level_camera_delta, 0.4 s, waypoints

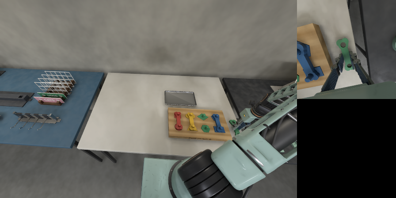R 575 727 331, 0 100 0, 100 0 -4, 23. Base. Camera 751, 0 79 61, 100 0 0

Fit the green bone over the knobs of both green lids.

R487464502500500500495
